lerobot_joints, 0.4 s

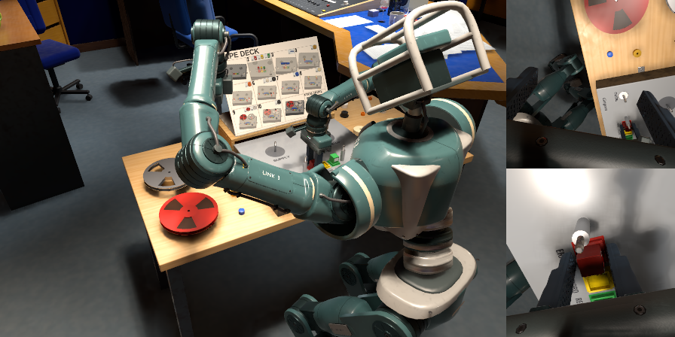R joints 97 28 -93 119 -84 87 17, 346 -55 92, 0 0 -100, 96 -27 0, 36. L joints 147 54 -108 94 -55 116 93, 369 299 374, 0 0 -100, 76 -65 0, 110. Torso joints 265. Base. Camera -332 768 838, 62 -52 -59, -65 -76 -2
{"right_j1.pos": 97.1, "right_j2.pos": 27.6, "right_j3.pos": -93.2, "right_j4.pos": 118.9, "right_j5.pos": -84.4, "right_j6.pos": 87.0, "right_j7.pos": 16.8, "right_grip.pos": 33, "left_j1.pos": 146.6, "left_j2.pos": 53.9, "left_j3.pos": -108.3, "left_j4.pos": 94.1, "left_j5.pos": -54.5, "left_j6.pos": 115.8, "left_j7.pos": 92.8, "left_grip.pos": 100, "t1.pos": 265.3, "forward.pos": 0.0, "left.pos": 0.0, "turn_left.pos": 0.0}

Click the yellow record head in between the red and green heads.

{"right_j1.pos": 100.8, "right_j2.pos": 30.9, "right_j3.pos": -89.7, "right_j4.pos": 119.6, "right_j5.pos": -79.1, "right_j6.pos": 90.4, "right_j7.pos": 18.6, "right_grip.pos": 40, "left_j1.pos": 146.6, "left_j2.pos": 53.8, "left_j3.pos": -108.3, "left_j4.pos": 94.1, "left_j5.pos": -54.5, "left_j6.pos": 115.8, "left_j7.pos": 92.8, "left_grip.pos": 100, "t1.pos": 265.3, "forward.pos": 0.0, "left.pos": -0.1, "turn_left.pos": 0.0}
